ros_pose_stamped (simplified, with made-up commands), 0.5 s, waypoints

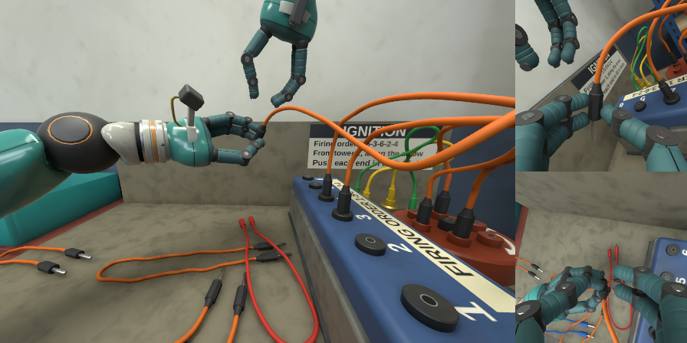R 547 -50 1138, 31 27 -91, 15 -96 -24, 27, tips 0 -22 145, 12 22 146, -12 22 146. L 523 -28 1054, 43 -90 -1, -69 -32 -65, 9, tips 0 7 145, 12 -19 146, -12 -19 147. Base. Head -4 13. Camera 201 -7 1071, 97 -7 -23, -7 -100 0
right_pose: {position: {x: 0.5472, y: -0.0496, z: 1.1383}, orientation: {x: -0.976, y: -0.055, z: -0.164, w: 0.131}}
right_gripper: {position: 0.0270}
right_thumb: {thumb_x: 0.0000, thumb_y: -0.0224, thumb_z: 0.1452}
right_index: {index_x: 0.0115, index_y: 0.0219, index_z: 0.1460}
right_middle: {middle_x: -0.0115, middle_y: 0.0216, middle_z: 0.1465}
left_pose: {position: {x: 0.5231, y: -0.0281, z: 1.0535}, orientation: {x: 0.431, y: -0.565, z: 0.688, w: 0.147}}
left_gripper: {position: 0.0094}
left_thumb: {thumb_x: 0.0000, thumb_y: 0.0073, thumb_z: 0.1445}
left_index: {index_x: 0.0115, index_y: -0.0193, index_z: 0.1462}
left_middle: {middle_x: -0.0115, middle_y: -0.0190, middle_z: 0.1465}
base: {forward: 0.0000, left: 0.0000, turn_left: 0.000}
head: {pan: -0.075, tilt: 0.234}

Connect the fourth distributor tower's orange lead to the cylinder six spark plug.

right_pose: {position: {x: 0.5170, y: -0.0415, z: 1.0853}, orientation: {x: -0.971, y: -0.096, z: -0.185, w: 0.114}}
right_gripper: {position: 0.0265}
right_thumb: {thumb_x: 0.0000, thumb_y: -0.0219, thumb_z: 0.1454}
right_index: {index_x: 0.0115, index_y: 0.0219, index_z: 0.1461}
right_middle: {middle_x: -0.0115, middle_y: 0.0214, middle_z: 0.1465}
left_pose: {position: {x: 0.5232, y: -0.0280, z: 1.0535}, orientation: {x: 0.432, y: -0.565, z: 0.688, w: 0.148}}
left_gripper: {position: 0.0000}
left_thumb: {thumb_x: 0.0000, thumb_y: -0.0045, thumb_z: 0.1387}
left_index: {index_x: 0.0115, index_y: -0.0100, index_z: 0.1432}
left_middle: {middle_x: -0.0115, middle_y: -0.0082, middle_z: 0.1427}
base: {forward: -0.0001, left: 0.0000, turn_left: 0.000}
